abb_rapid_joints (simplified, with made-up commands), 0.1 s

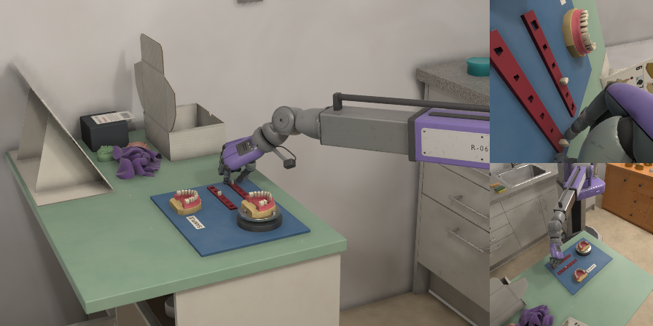R joints 42 86 197 18 -39 -74, 682 -531 25, 11 -57 -82, 98 18 0, 5, tips 15 30 122, 15 65 123, 6 37 87, -9 32 78, -18 32 70. Torso joints 599. Base. Camera 889 1336 812, -12 -92 -37, -99 14 -2
MoveAbsJ [41.8,85.6,196.9,18.3,-38.7,-73.8], v10, fine, tool0;
g_MoveTo 5.2;
Set_thumb [15.0,30.5,122.0];
Set_index [15.4,64.8,122.6];
Set_middle [6.4,36.5,86.6];
Set_ring [-8.6,31.7,78.4];
Set_little [-18.0,31.9,70.2];
Set_torso [599.4];
Set_base [0.0,0.0,0.0];

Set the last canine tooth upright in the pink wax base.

MoveAbsJ [41.8,85.6,196.8,18.2,-38.7,-73.7], v10, fine, tool0;
g_MoveTo 4.3;
Set_thumb [15.1,32.4,122.0];
Set_index [16.3,62.9,122.2];
Set_middle [6.4,36.6,86.4];
Set_ring [-8.6,31.6,78.0];
Set_little [-17.8,32.1,70.7];
Set_base [-0.2,0.1,0.0];
